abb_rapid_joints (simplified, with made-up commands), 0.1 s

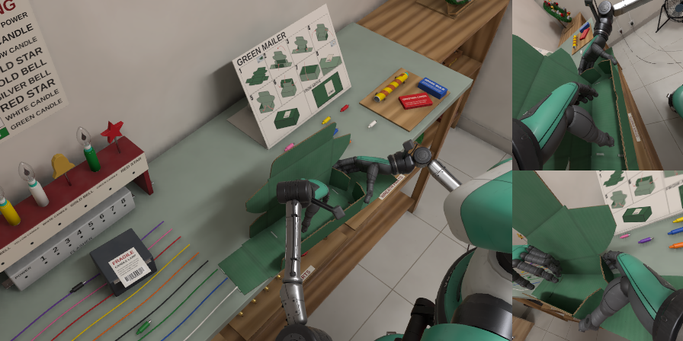R joints -11 17 28 115 82 -60 15, 446 -277 54, 25 88 -40, 96 -28 -1, 96, tips 15 -24 117, 21 117 117, 4 116 120, -13 112 119, -28 109 99. L joints 70 11 -62 85 76 -74 -29, 472 -123 94, 0 0 -100, 1 100 0, 90, tips 15 6 125, 21 -99 125, 4 -100 125, -12 -100 122, -27 -97 106. Torso joints 221. Base. Camera 221 587 1142, 33 -55 -76, -86 -51 0
T_ROB_R: MoveAbsJ [-10.8,16.8,28.0,115.5,82.4,-60.1,15.0], v10, fine, tool0;
T_ROB_R: g_MoveTo 96.0;
T_ROB_R: Set_thumb [14.6,-23.9,116.5];
T_ROB_R: Set_index [20.9,117.4,117.0];
T_ROB_R: Set_middle [3.9,116.1,119.8];
T_ROB_R: Set_ring [-12.6,112.4,118.8];
T_ROB_R: Set_little [-28.0,108.7,98.8];
T_ROB_L: MoveAbsJ [70.4,11.0,-62.3,84.8,76.2,-74.0,-28.6], v10, fine, tool0;
T_ROB_L: g_MoveTo 90.2;
T_ROB_L: Set_thumb [15.5,5.8,124.6];
T_ROB_L: Set_index [21.1,-99.3,125.5];
T_ROB_L: Set_middle [3.6,-99.5,125.5];
T_ROB_L: Set_ring [-12.5,-99.6,121.6];
T_ROB_L: Set_little [-27.1,-96.7,106.2];
Set_torso [220.6];
Set_base [0.0,0.0,0.0];

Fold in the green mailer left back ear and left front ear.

T_ROB_R: MoveAbsJ [-10.8,16.8,27.9,115.5,82.3,-60.1,15.1], v10, fine, tool0;
T_ROB_R: Set_thumb [14.6,-23.5,116.7];
T_ROB_R: Set_index [20.8,117.2,117.1];
T_ROB_R: Set_middle [3.6,115.2,120.1];
T_ROB_R: Set_ring [-12.4,111.9,118.9];
T_ROB_R: Set_little [-28.0,108.9,98.6];
T_ROB_L: MoveAbsJ [68.3,19.0,-57.9,92.2,76.3,-72.8,-23.4], v400, fine, tool0;
T_ROB_L: g_MoveTo 90.7;
T_ROB_L: Set_thumb [15.1,5.8,125.2];
T_ROB_L: Set_index [21.0,-99.3,125.5];
T_ROB_L: Set_middle [3.6,-100.0,125.5];
T_ROB_L: Set_ring [-12.5,-99.8,121.6];
T_ROB_L: Set_little [-27.7,-99.7,104.6];
Set_base [-0.1,0.1,0.0];
